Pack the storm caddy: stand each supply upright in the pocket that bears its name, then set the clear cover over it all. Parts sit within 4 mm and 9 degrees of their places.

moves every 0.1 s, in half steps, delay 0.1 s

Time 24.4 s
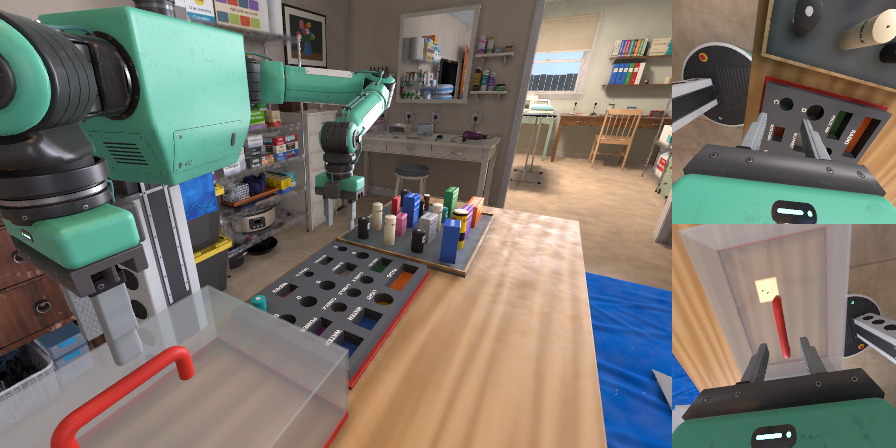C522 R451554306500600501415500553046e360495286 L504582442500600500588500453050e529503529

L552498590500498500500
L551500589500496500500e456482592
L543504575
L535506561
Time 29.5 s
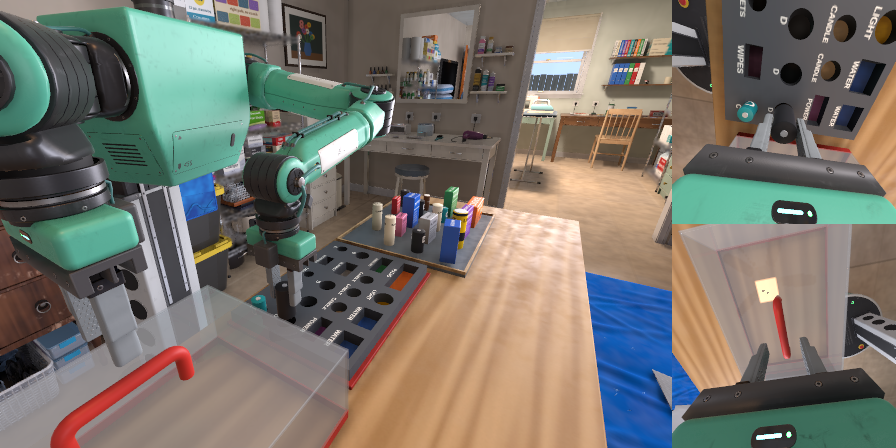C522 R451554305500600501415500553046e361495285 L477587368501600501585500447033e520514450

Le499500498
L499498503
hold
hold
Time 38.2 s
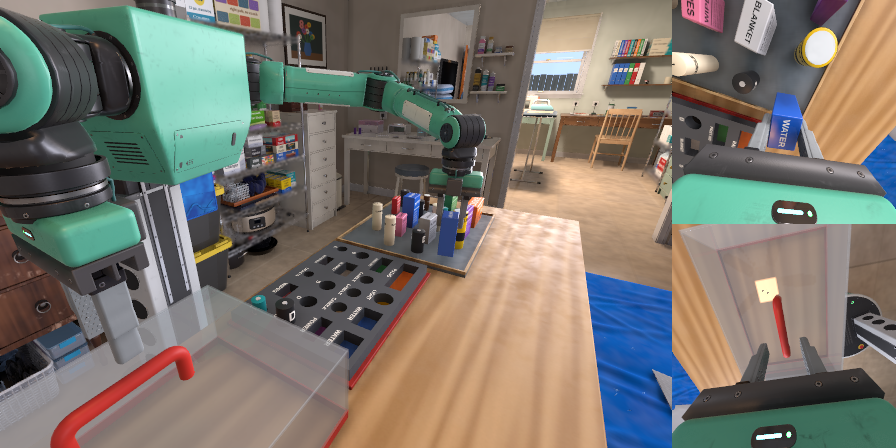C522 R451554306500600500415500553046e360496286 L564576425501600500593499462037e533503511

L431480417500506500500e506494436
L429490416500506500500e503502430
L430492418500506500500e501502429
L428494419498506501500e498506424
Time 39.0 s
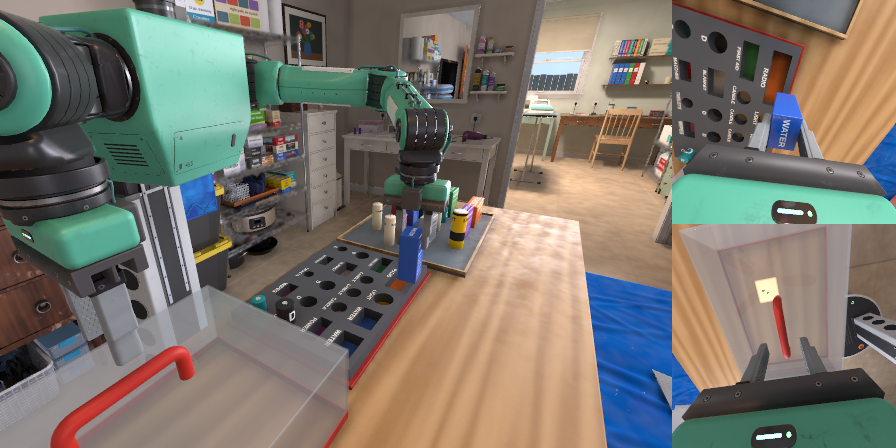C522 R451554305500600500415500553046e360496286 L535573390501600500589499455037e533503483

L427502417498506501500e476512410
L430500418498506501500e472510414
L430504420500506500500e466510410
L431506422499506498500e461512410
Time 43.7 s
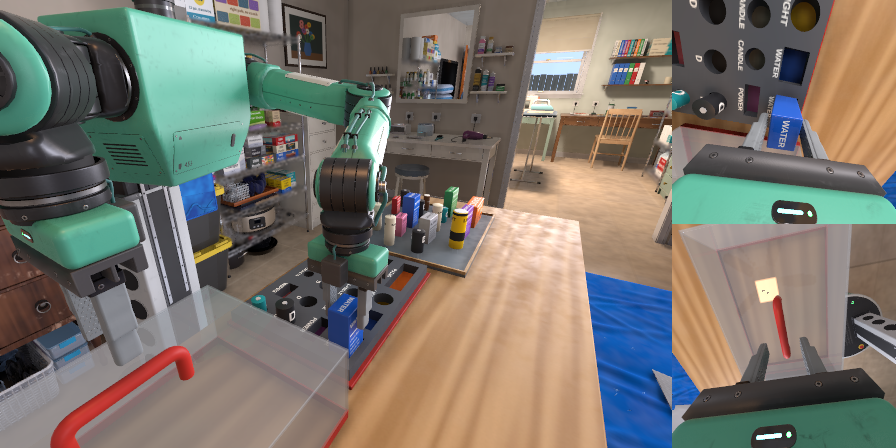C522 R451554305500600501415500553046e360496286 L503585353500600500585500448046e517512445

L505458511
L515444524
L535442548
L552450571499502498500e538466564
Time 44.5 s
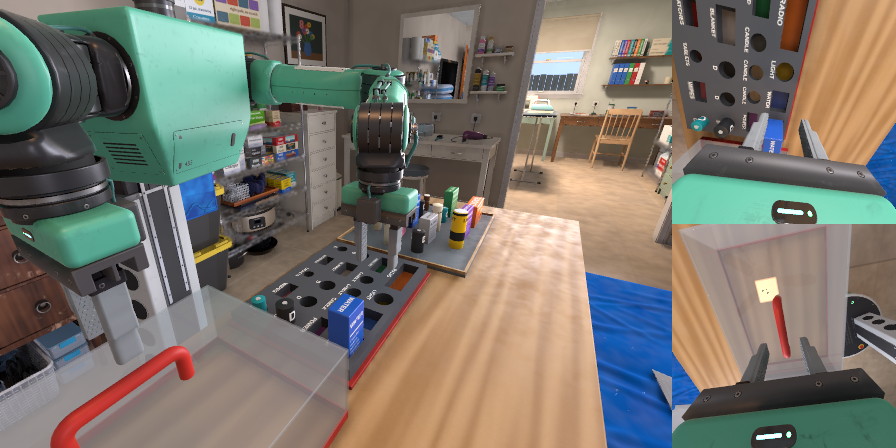C522 R451554306500600501415500553046e360495286 L520569374501600499585498447046e530502471

L564492587
L565494589502502499500
L565496589
L565498589500502500500e506494581
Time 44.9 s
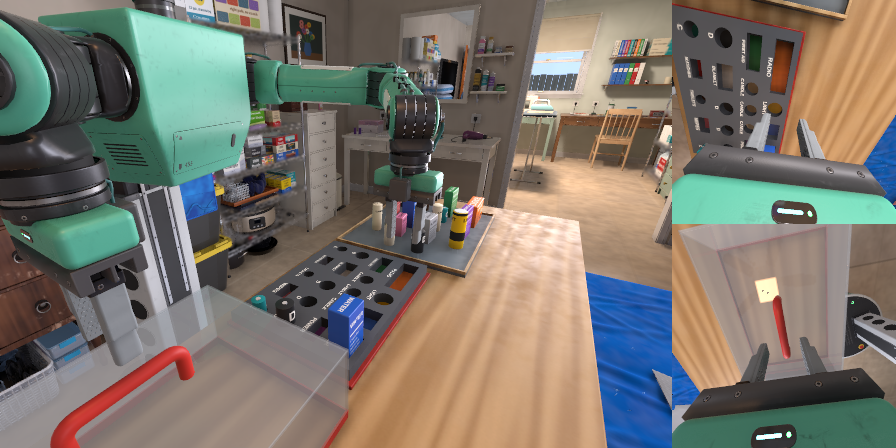C522 R451554305500600501415500553046e360496286 L533567391501600500584499446040e533501485

L564500587
L565500589500502500500
L565504589502502499500
L567504588502502499500e494498564
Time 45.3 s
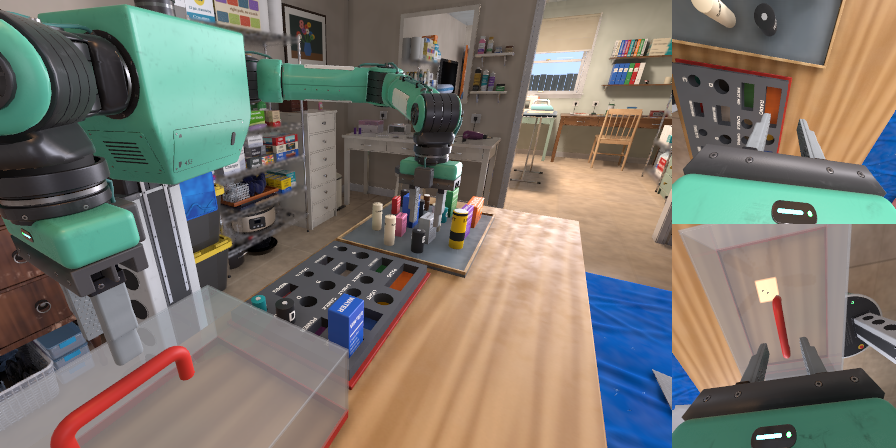C522 R451554306500600501415500553046e360495286 L550567413500600499583499444040e533501507

L565504589500502500500e493496558
L565502589e490502560
L564504587499502498500e489502553
L565508589e488502550
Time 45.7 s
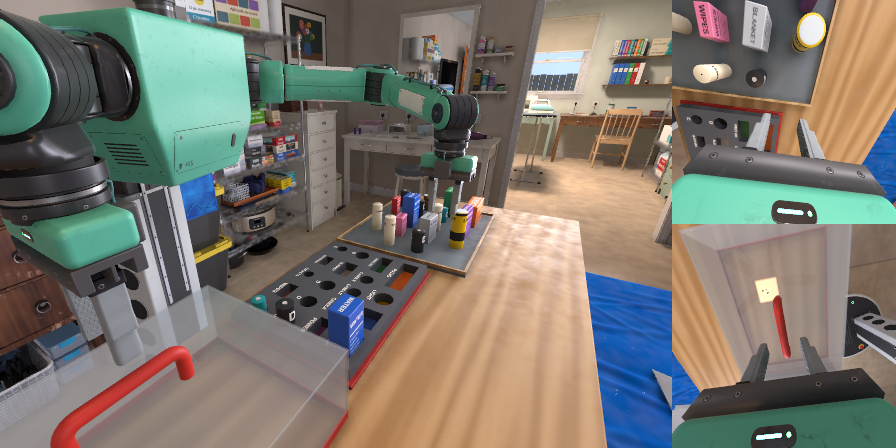C522 R451554306500600501415500553046e360495286 L565569432500600500582499443040e531500521

Re505504498 L565508589500502500500e489504543
L564508587e490504535
L561512586502502499500
L563512585
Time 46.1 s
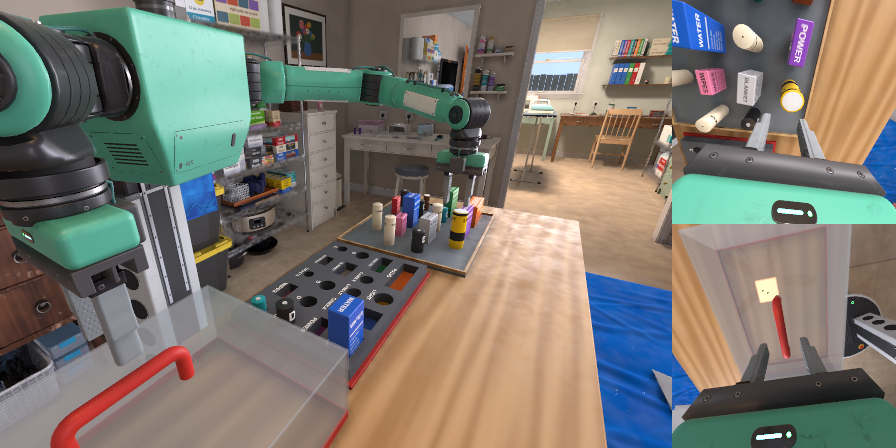C522 R451554306500600501415500553046e360496286 L580571451500600499581499442040e529501530

L552518575500502500500
L541520561
L526518537
L513516518
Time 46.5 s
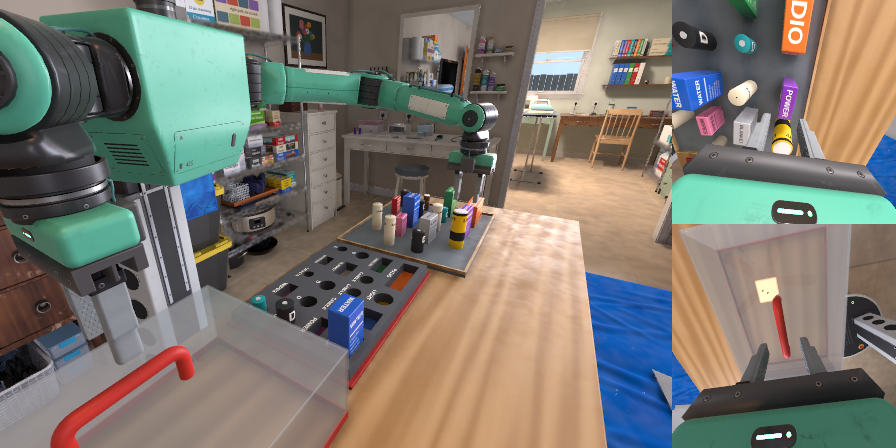C522 R451554306500600500415500553046e360496286 L591575465500600499581500441040e527504534

L503510507
hold
hold
hold
hold
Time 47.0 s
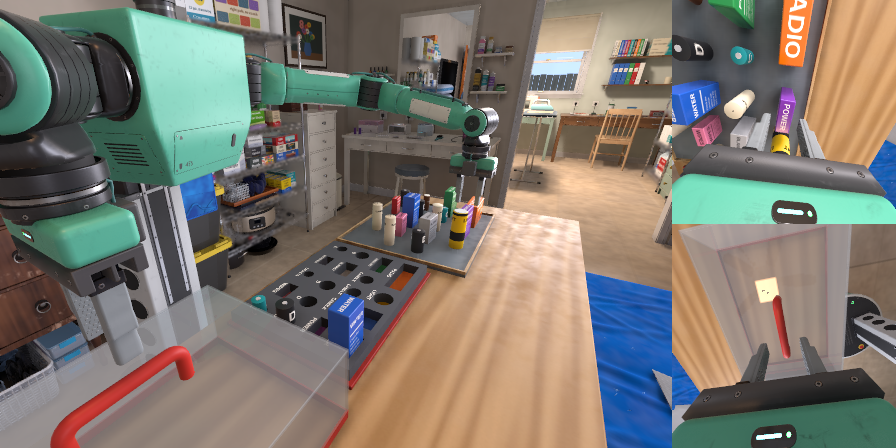C522 R451554306500600500415500553046e360496286 L592577467501600500581499441040e527505534

hold
L498496501
hold
L498498501
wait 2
L500510500
L501522502502502499500e505504487
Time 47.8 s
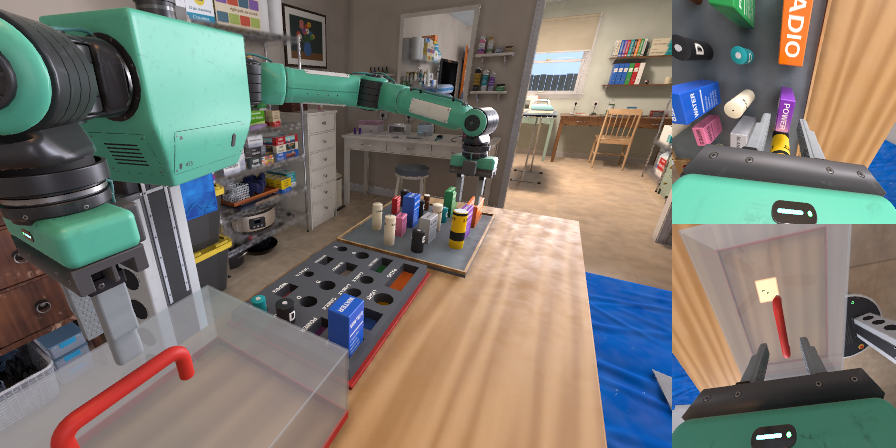C522 R451554306500600500415500553046e360496286 L592577466501600500581499441040e527505533

L499536503
L499542503
L498534501
L498522501
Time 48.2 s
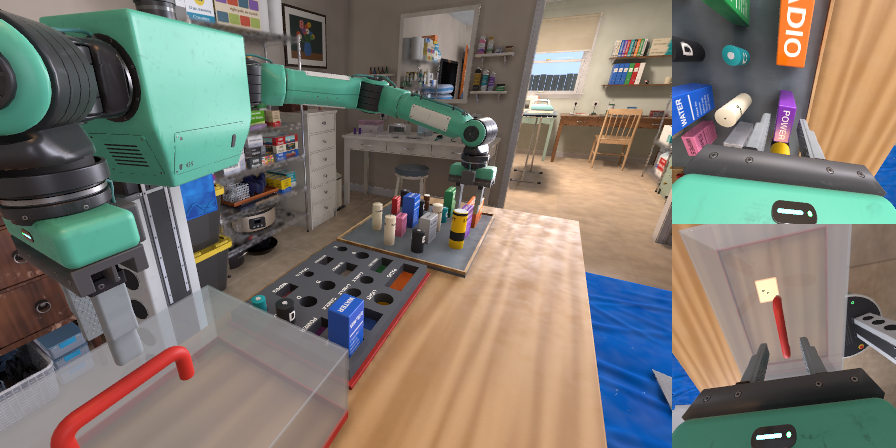C522 R451554306500600500415500553046e360496286 L593586467501600501580500440040e528508531

hold
hold
L499498503499500498479
hold
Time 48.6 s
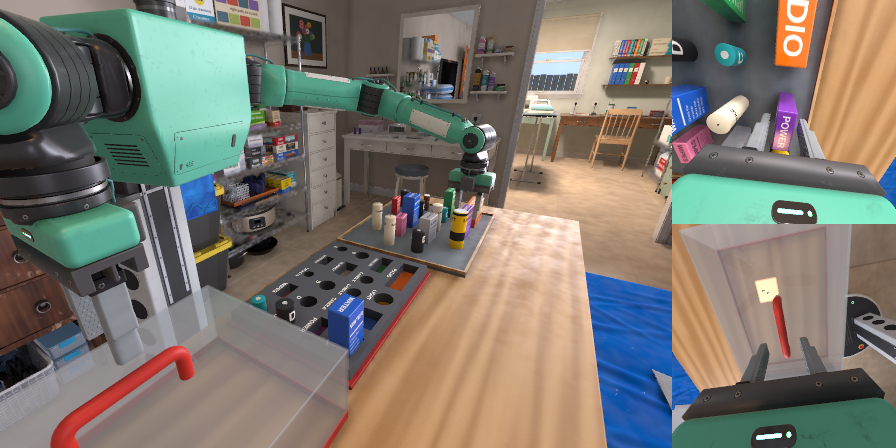C522 R451554306500600500415500553046e360496286 L593587466501600501580500440040e528509531

hold
hold
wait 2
L496488502
L498474501
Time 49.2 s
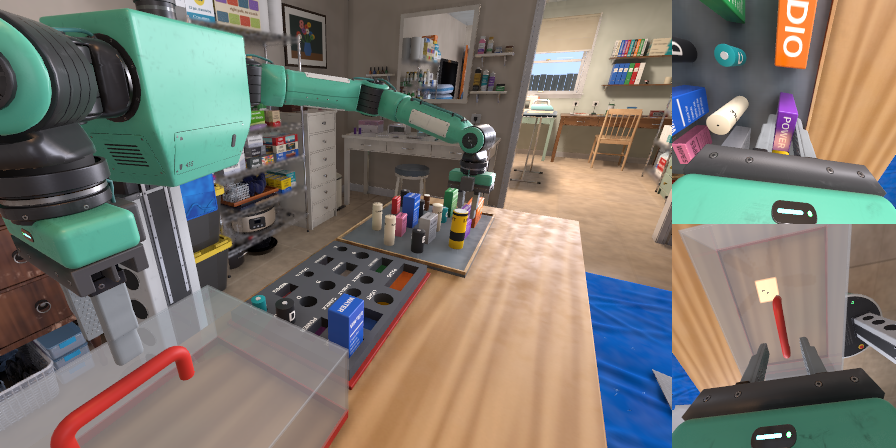C522 R451554306500600501415500553046e360496286 L593587466501600500580499440024e528509531

L500450500
L498428501
L496408500e501454506
L494396496
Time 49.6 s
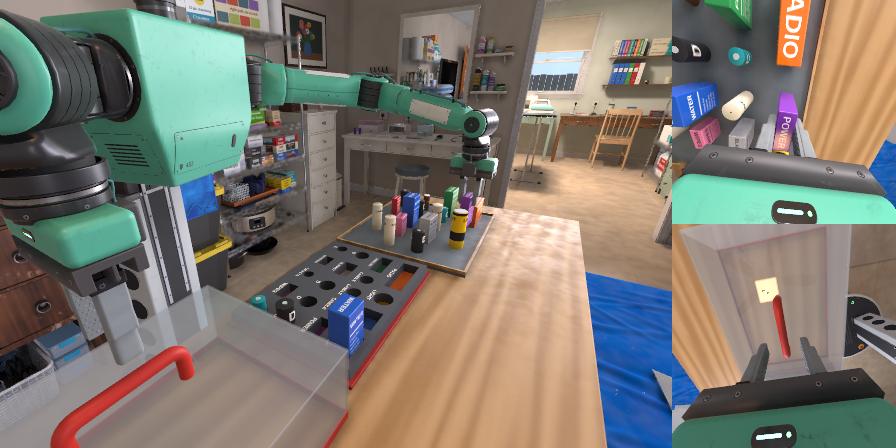C522 R451554306500600501415500553046e360495286 L592573466502600500580499440024e527502534

L481394482
L465408466
L447438447501498502500
L434470431e506482480
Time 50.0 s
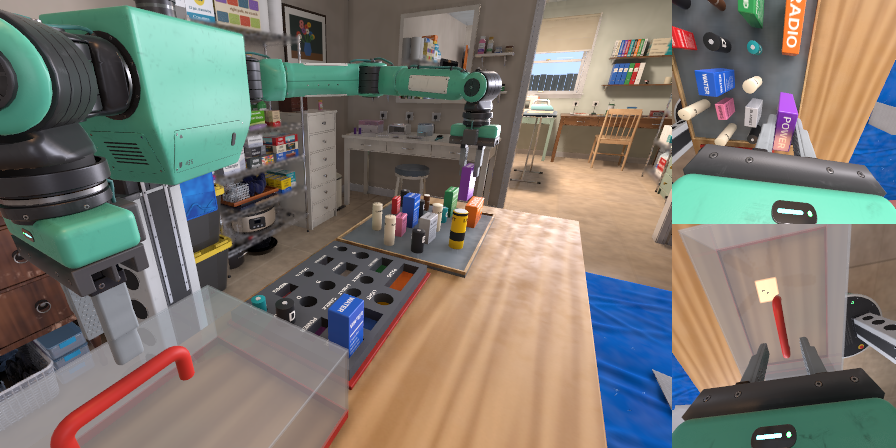C522 R451554306500600500415500553046e360495286 L585554459501600501580499441024e527494534

L426494424e508490474
Re505500498 L422506421498498501500e510502469
L423512423e512504464
L424514425
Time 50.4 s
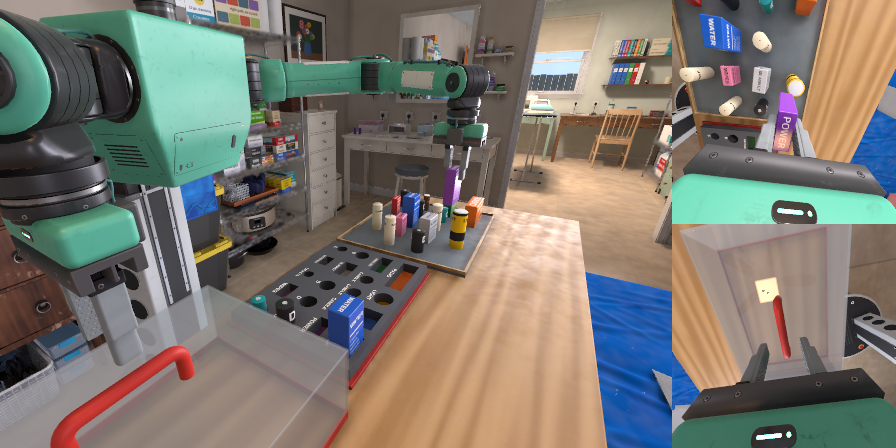C522 R451554305500600500415500553046e360496286 L571554444501600500581499442024e529493530

L423512423500498500500
L425510422
L424512425
L424514425e512506435
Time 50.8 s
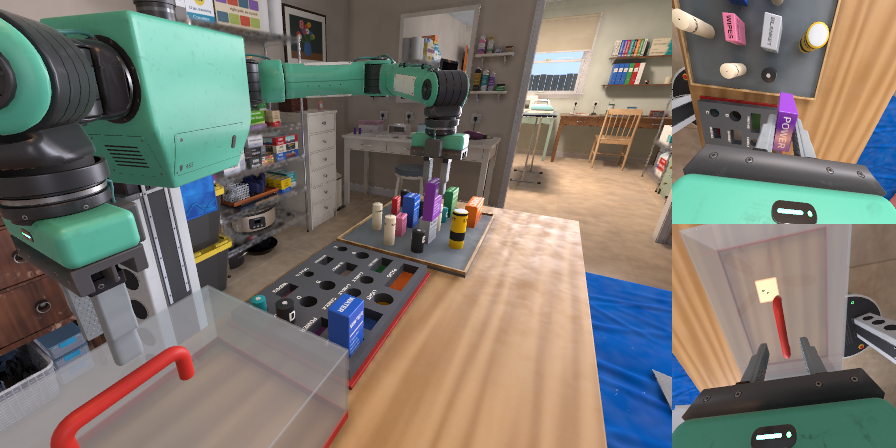C522 R451554305500600500415500553046e360496286 L552558424501600501582499442024e532495516

L424512425498498501500e510502430
L424512425
L423514423500498500500
L426512424
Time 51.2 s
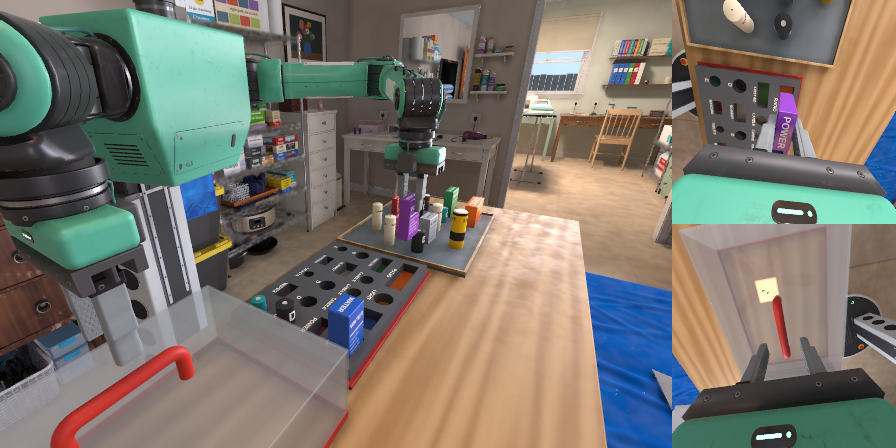C522 R451554305500600500415500553046e360496286 L535562407501600501583499444024e534496501

L424514425
L425514427498498501500e494510419
L426516424e489508413
L426518424
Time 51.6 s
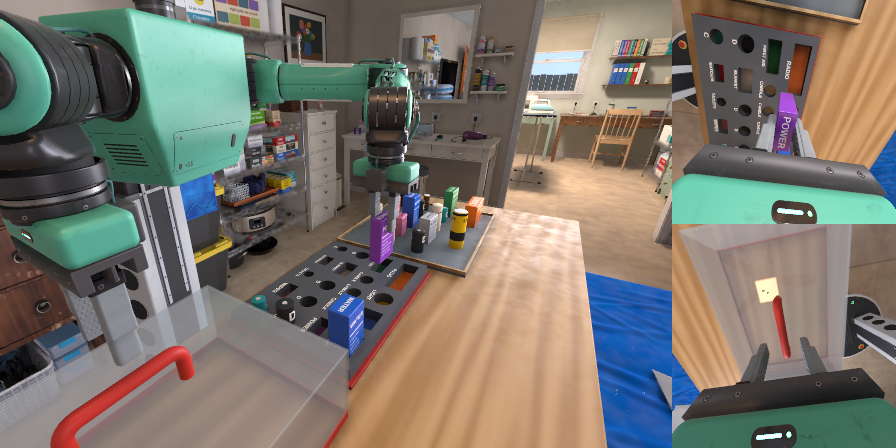C522 R451554306500600500415500553046e360495286 L518566390501600500583499445024e533499482

L424522425500498500500
L425524427
L426526428
L429530431e465520415
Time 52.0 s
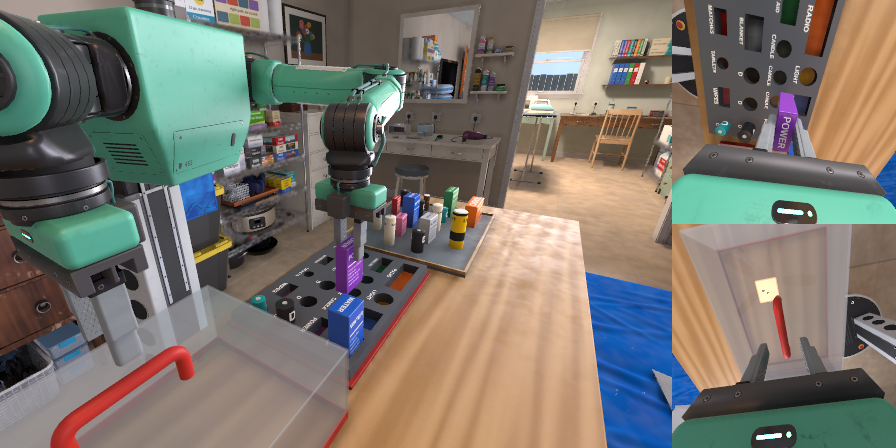C522 R451554305500600501415500553046e360495286 L501572373501600501584500445024e527504462

L440534442
L456534456497498499500
L474528477
L488522492
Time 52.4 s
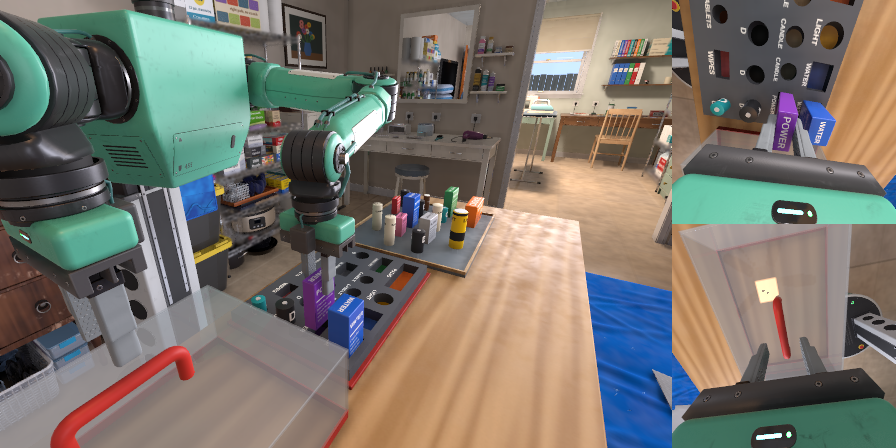C522 R451554305500600501415500553046e360496285 L491580362501600500584499446024e521509450

L496510500
hold
hold
hold
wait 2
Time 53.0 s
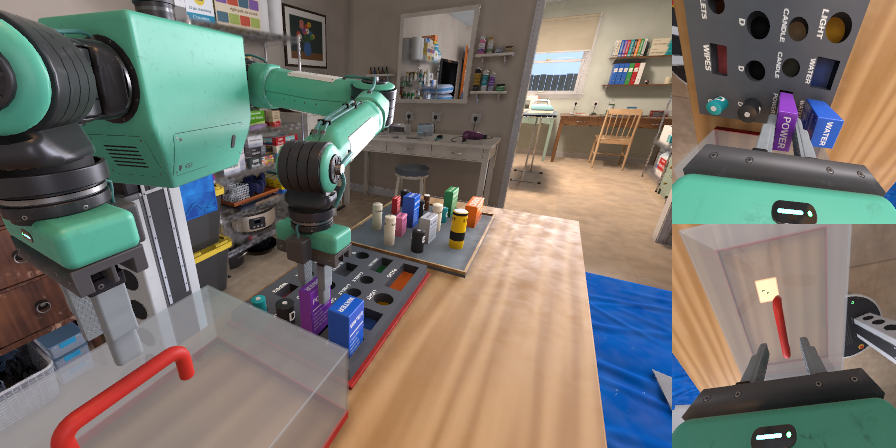C522 R451554305500600501415500553046e360496286 L491581362501600500584499446024e521510450

L499498503
L499502503503500501500
L499506503
L499506503
L499506503
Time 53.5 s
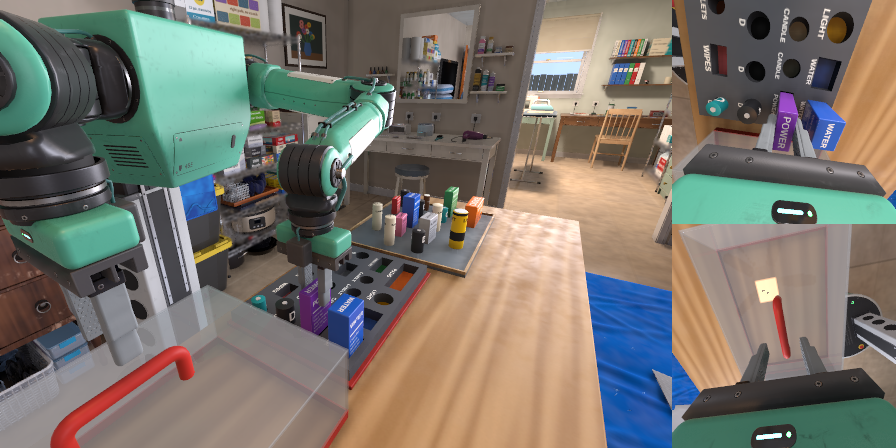C522 R451554305500600501415500553046e360496286 L491583362501600501584500446024e520511449

L499508503
L499510503
L499508503
L499508503
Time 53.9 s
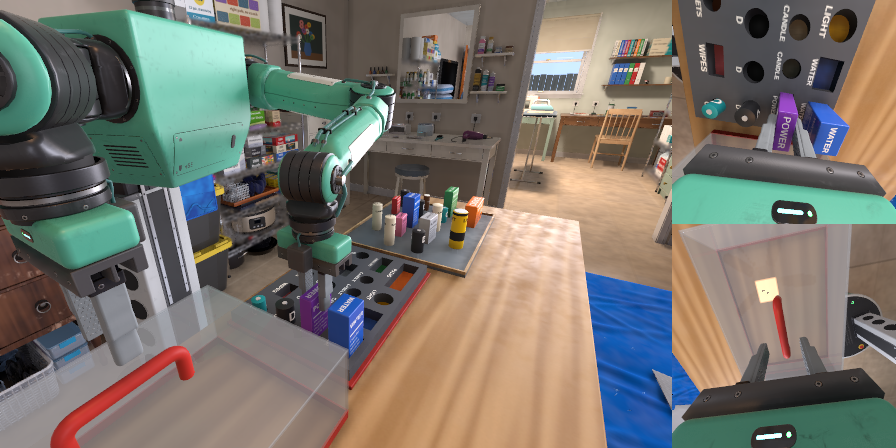C522 R451554305500600501415500553046e360496286 L491585362501600501584500446024e520512449

L497508503
L497508503
L499508503
L499508503
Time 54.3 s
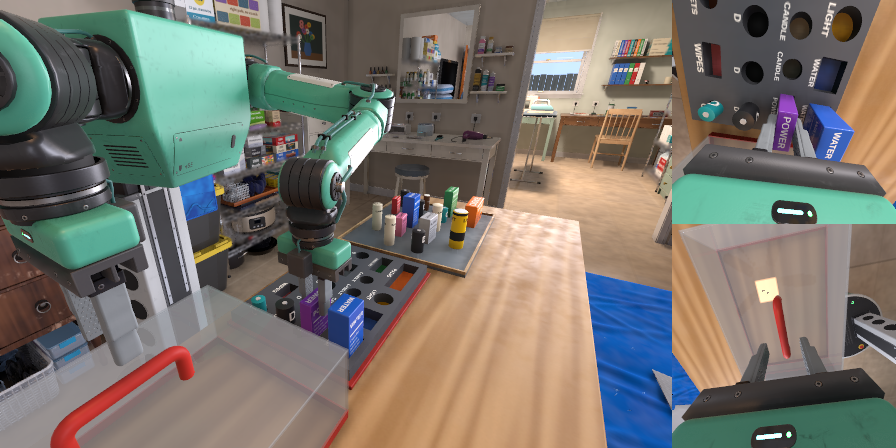C522 R451554305500600501415500553046e360496286 L491588362501600501584500446024e520514449

hold
hold
L499498503
hold
hold
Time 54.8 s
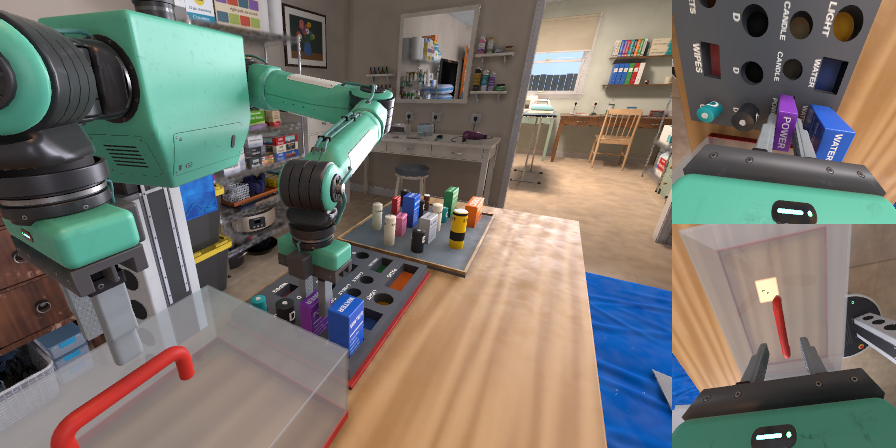C522 R451554305500600501415500553046e360496285 L491588362501600501584500446024e520514449

hold
hold
L499496503
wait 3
L499498503500500500510
L499498503500500500508
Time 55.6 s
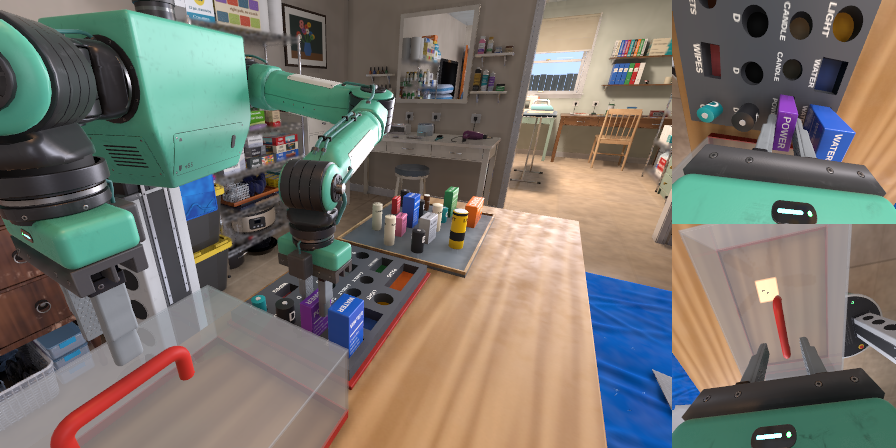C522 R451554305500600501415500553046e360496286 L491588362501600501584500446033e520514449

hold
hold
hold
hold
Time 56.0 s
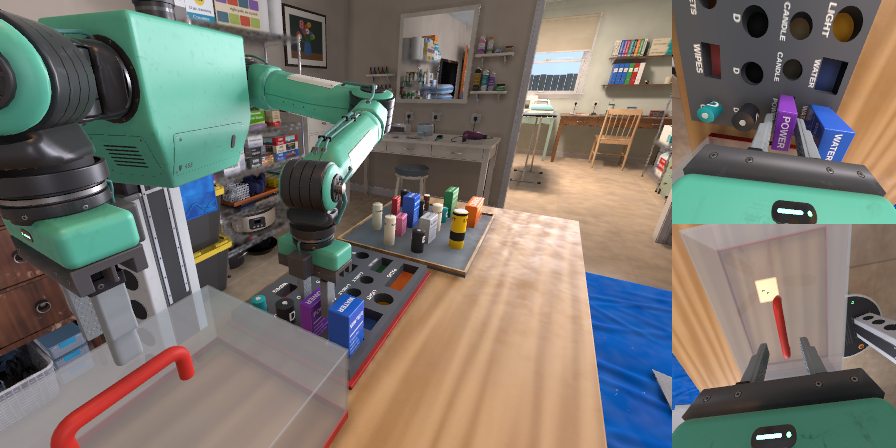C522 R451554305500600501415500553046e360496286 L491588362501600501584500446032e520514449

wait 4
L499492503
L500482504
L506462513
L516448526
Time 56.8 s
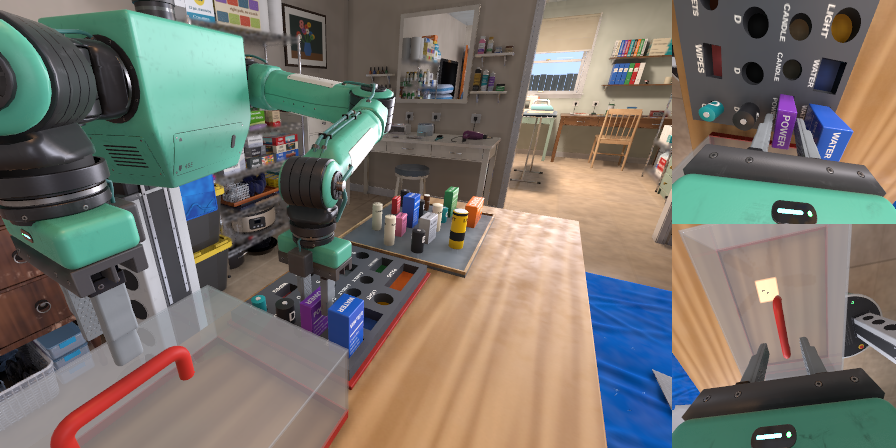C522 R451554305500600501415500553046e360496286 L491585363501600501584500446032e521512451

L533450549498502501500
L549460570
L560474583500502500500e536478583
L563484585500504500518e531482587
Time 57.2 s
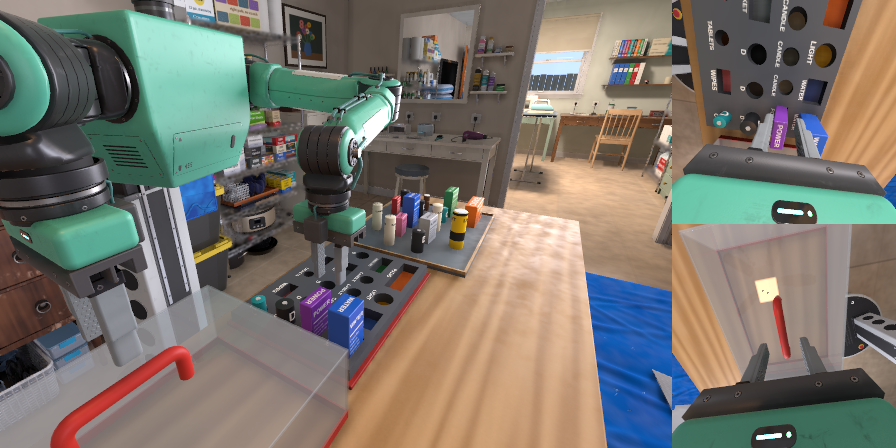C522 R451554306500600501415500553046e360496285 L500575374501600500584500445032e528506466

L561492586e525488590
L561496584500504500500e520490588
L561500586
L561502586500502500500
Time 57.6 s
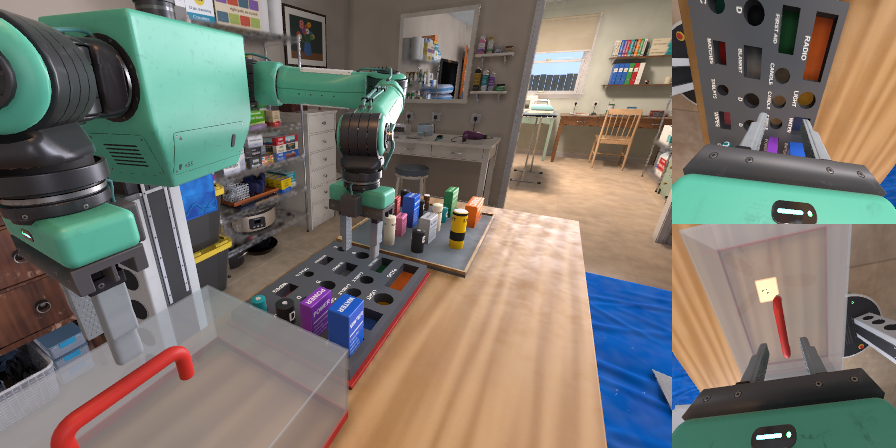C522 R451554306500600501415500553046e360496286 L514574393501600500582500443050e533504487

L561502584500502500500
L561504586502504499500
L561506586e498490582
L561506586500502500500
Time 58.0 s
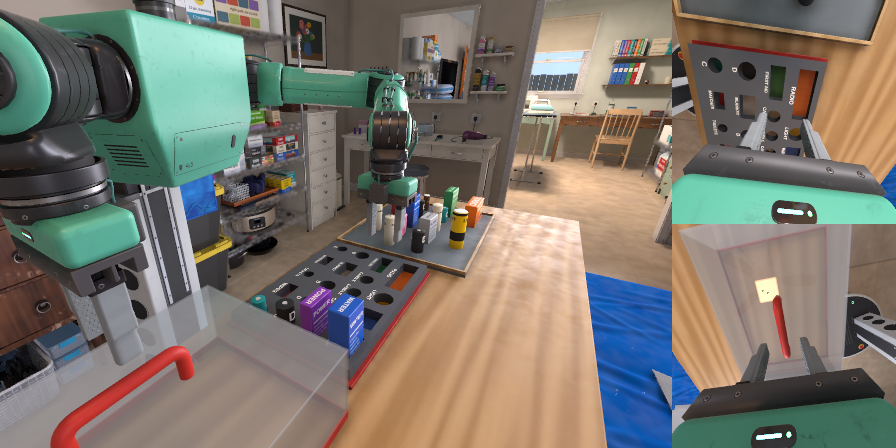C522 R451554306500600501415500553046e360496286 L529575411501600500581500441050e534503506

L561504584500504500500
L561508584
L559514585500502500500
L557516582500502500500e485500558
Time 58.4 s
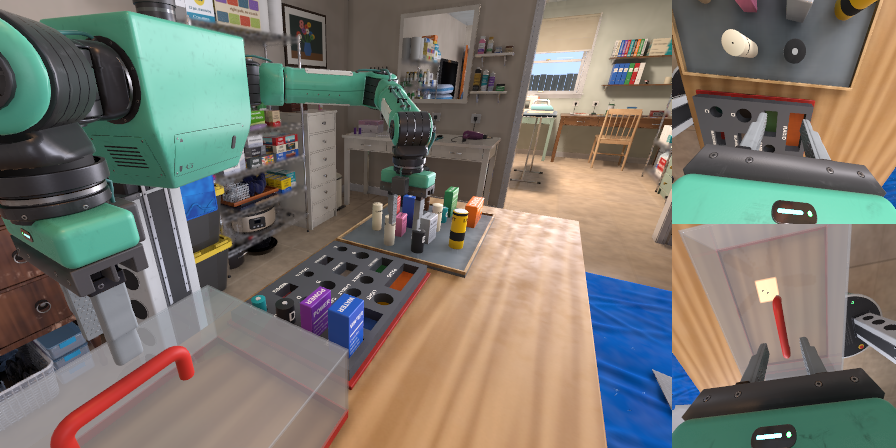C522 R451554306500600501415500553046e360497286 L543577430500600500580500439050e531504524

L549520570500502500500
L538526555500502500500
L522526534
L510520517
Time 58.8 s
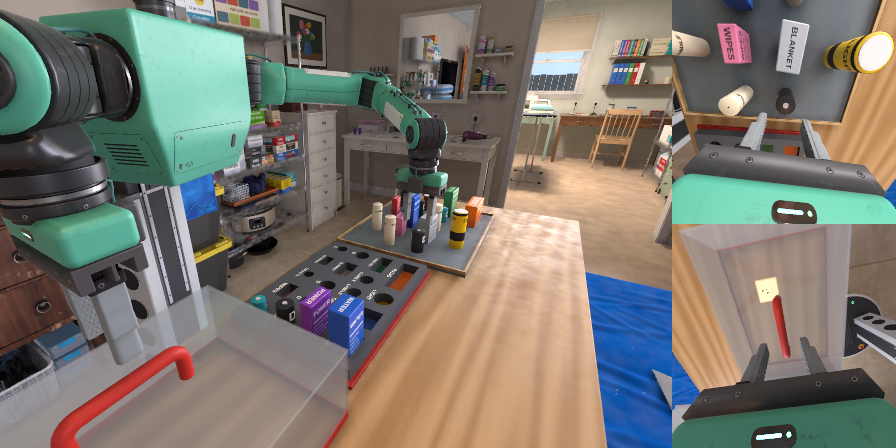C522 R451554306500600501415500553046e360496286 L553582443500600500578500438050e528505532

hold
hold
L498498501
hold
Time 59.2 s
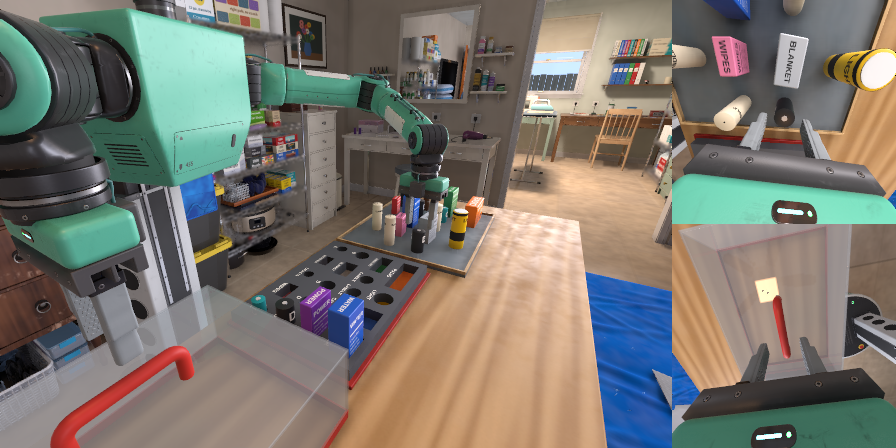C522 R451554306500600501415500553046e360496286 L554585444500600500578500438050e528506532

hold
hold
L500508500
L499522498502502499500
L498536501
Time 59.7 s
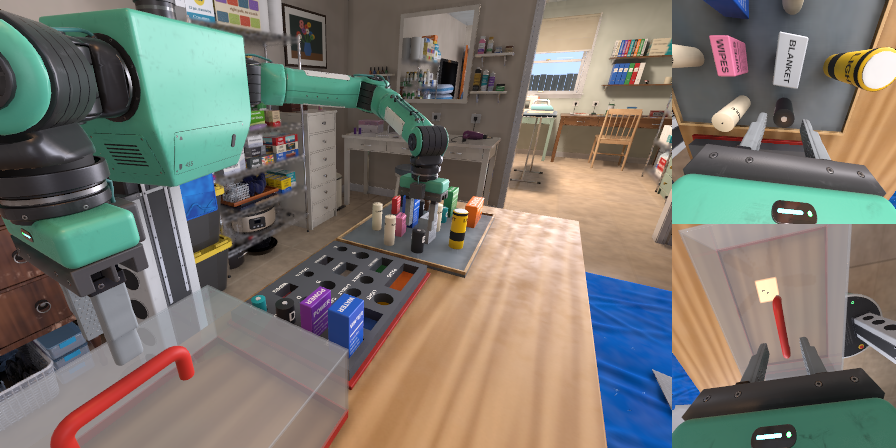C522 R451554306500600500415500553046e360496286 L554587444500600501578500438050e528507531

L499544503
L499536503
L498522501
L499510503
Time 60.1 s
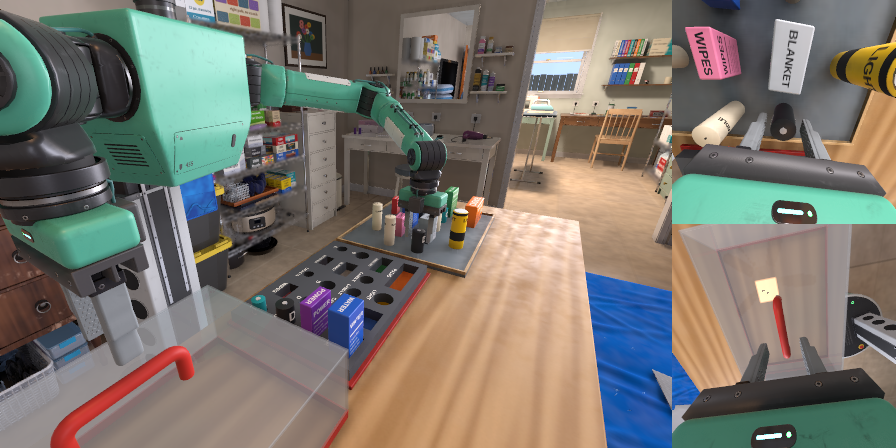C522 R451554306500600500415500553046e360496286 L554595444500600501578500437050e528511529

hold
hold
L499498503499500498480
hold
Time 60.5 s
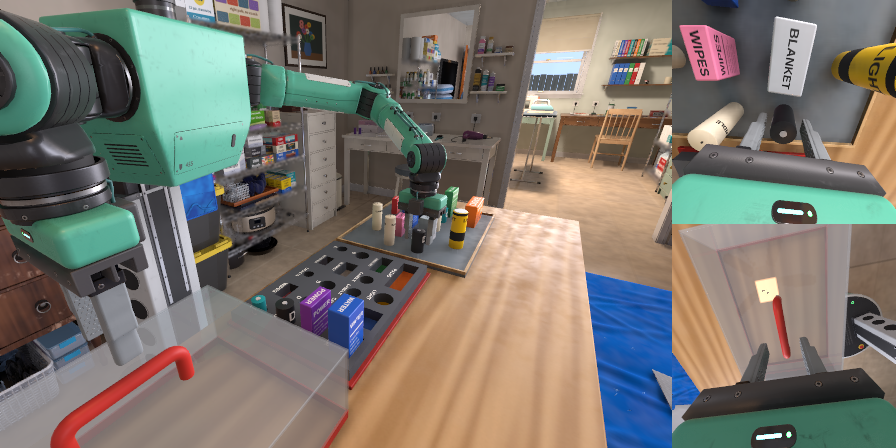C522 R451554306500600501415500553046e360496286 L554595444501600501578500437038e528511530

hold
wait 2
L498498501500500500496
Le504492494
hold
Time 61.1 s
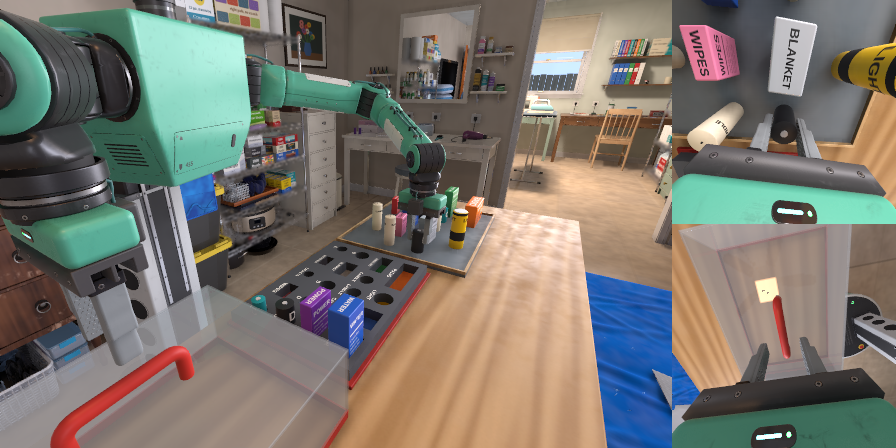C522 R451554306500600500415500553046e360496286 L554595444501600501578500437033e528510529

hold
L498484501
L492468497
L472458478498498501500
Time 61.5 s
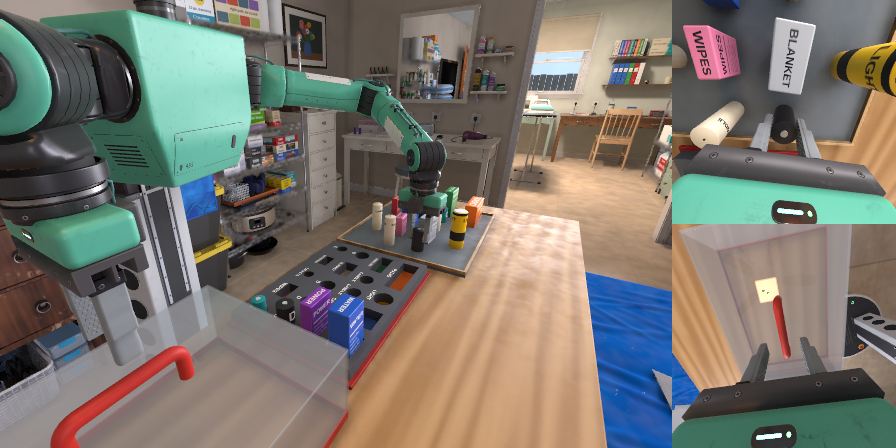C522 R451554306500600500415500553046e360496286 L553592443501600501578500437033e528509530

L449454455
L432462439500498500500
L422476430500496500500
L418484427500496500500e516498433
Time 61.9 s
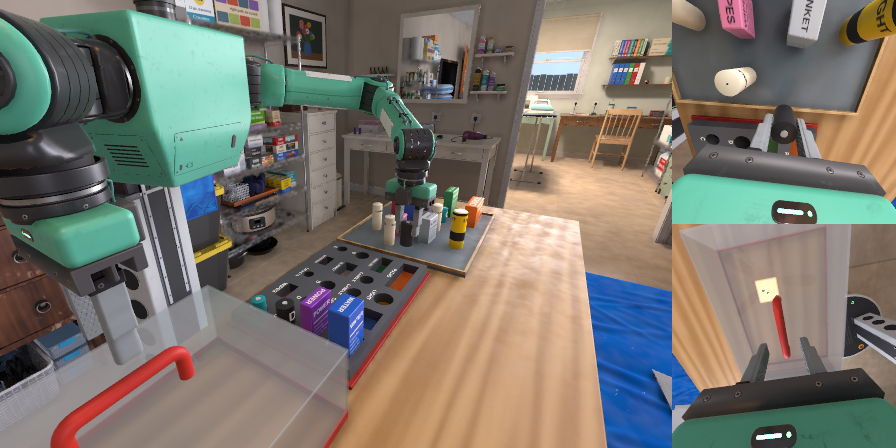C522 R451554305500600501415500553046e360496286 L539585431501600500579499439033e531507522

L418490427500496500500e514502425
L418492427e511508423
L418494427498496501500e507510420
L418496427e504510417
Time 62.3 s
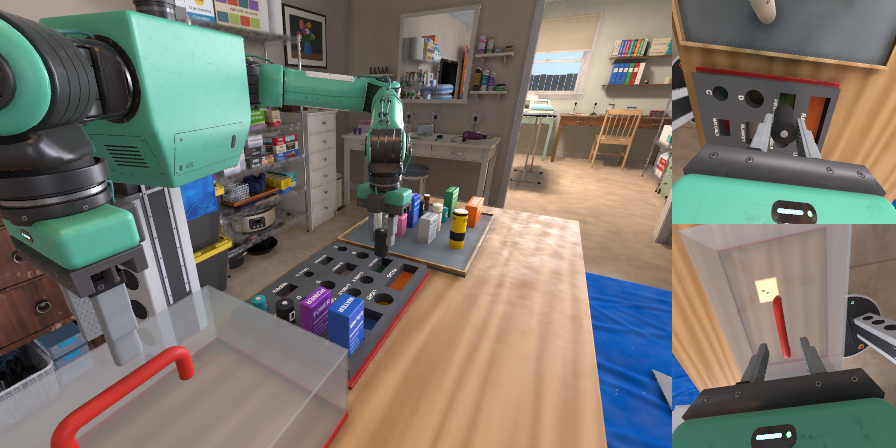C522 R451554305500600501415500553046e360496286 L521583414501600500581500442033e533508505

L418498427500496500500
L418498427500496500500
L418500427498496501500
L419502429
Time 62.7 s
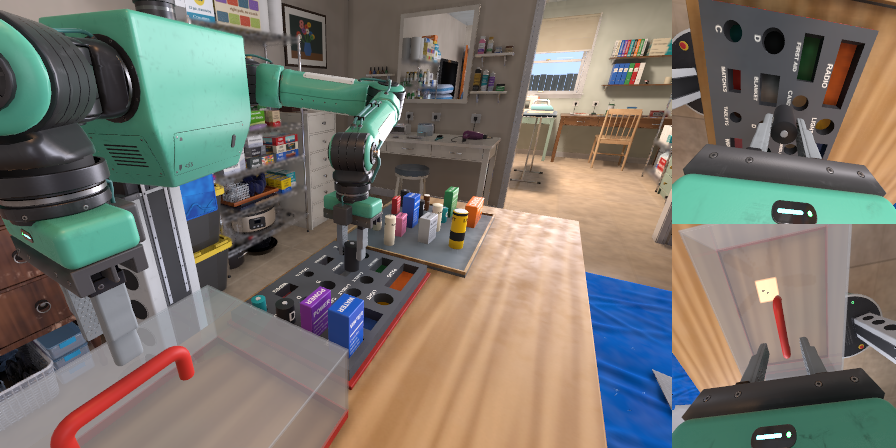C522 R451554305500600501415500553046e360496286 L503584398501600500583500444033e532512485

L421506433500498500500e481516410
L431510439500496500500e479514420
L443512451e478514433
L464512470
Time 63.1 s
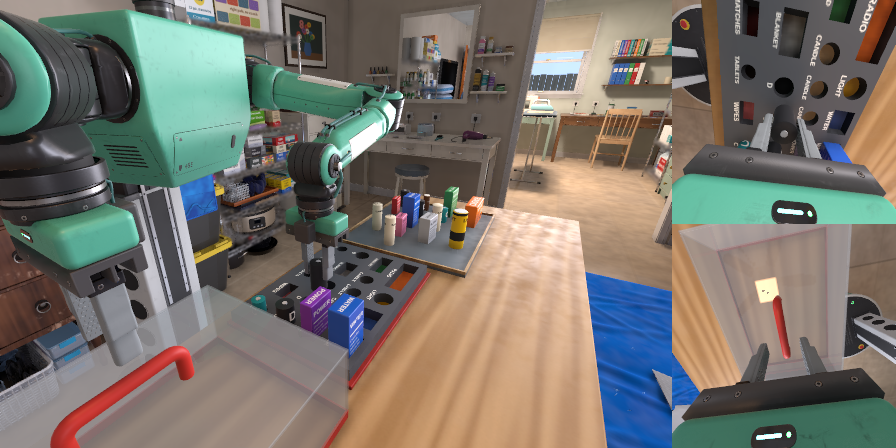C522 R451554305500600501415500553046e360496286 L488586384501600501584500446033e527515467

L481512487
L492506497
hold
hold
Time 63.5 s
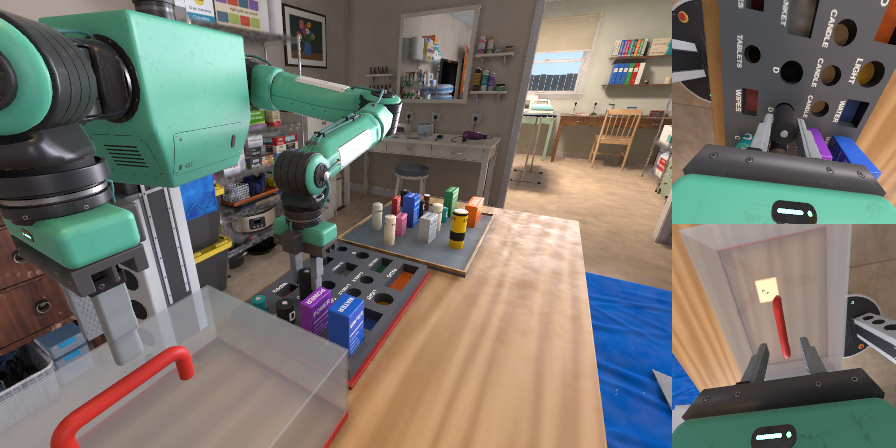C522 R451554306500600501415500553046e360496285 L485588382501600500584500446033e526516465

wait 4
L499500503
L499504503499498498500
L498506501
L498508501
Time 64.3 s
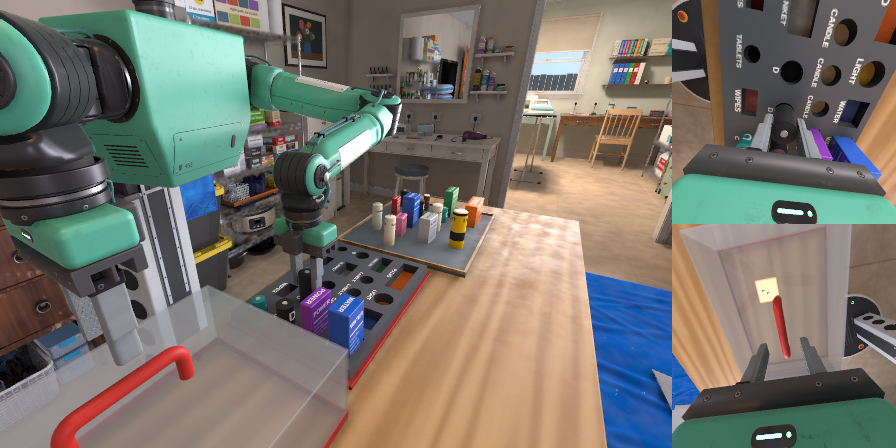C522 R451554305500600501415500553046e360496286 L485589382501600500584499446033e526517465

L499510503
L499508503
L499508503
L499508503
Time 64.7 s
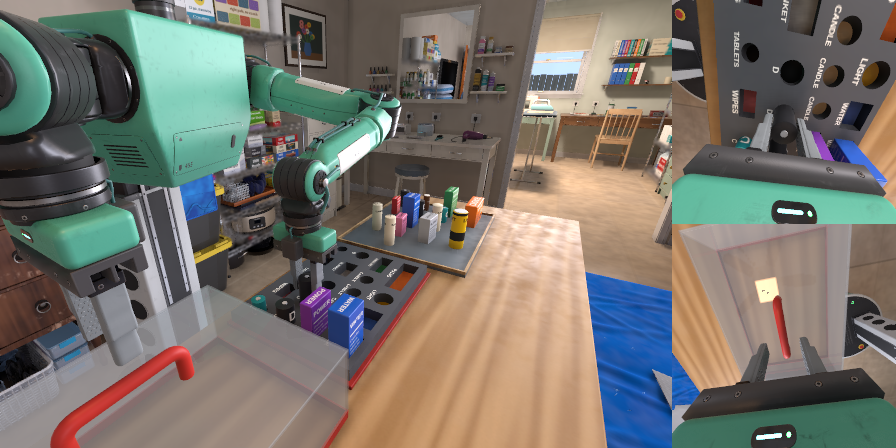C522 R451554305500600501415500553046e360496286 L485591382501600500584499446033e526518464

L499510503
L499510503
L499508503
L499508503
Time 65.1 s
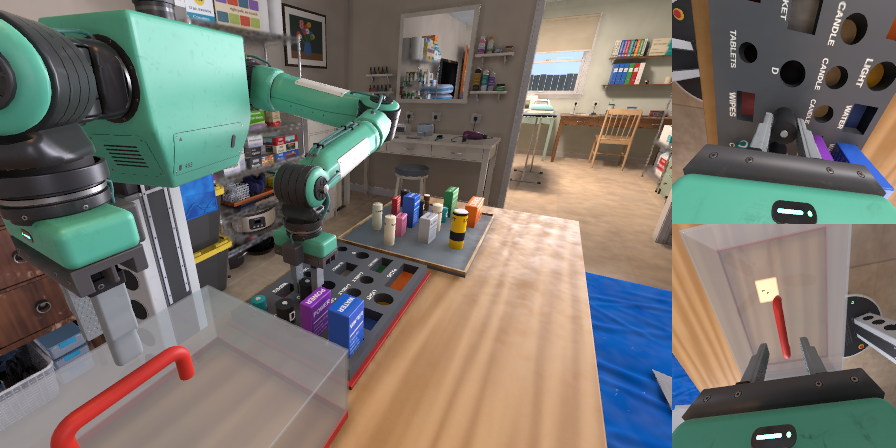C522 R451554305500600501415500553046e360496286 L485594382501600500584499446033e525520465

L498508501
hold
hold
L499500503498500501510
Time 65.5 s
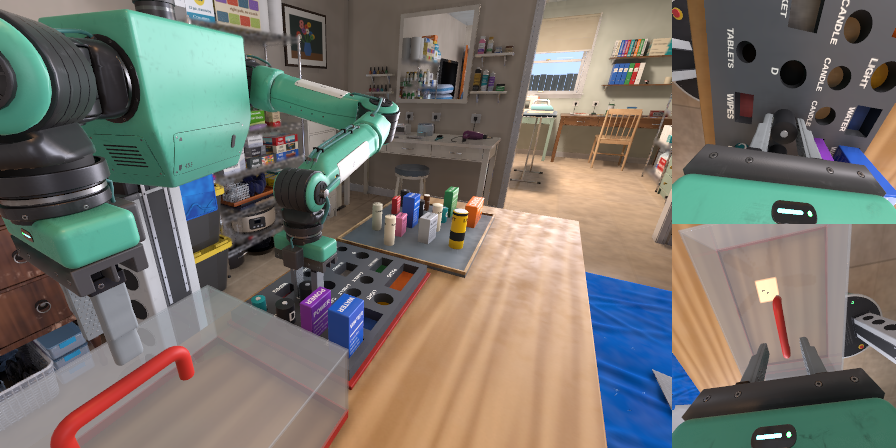C522 R451554306500600500415500553046e360496286 L485595382501600500584499446033e525521464

L499500503498500501509
hold
hold
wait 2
L499488503
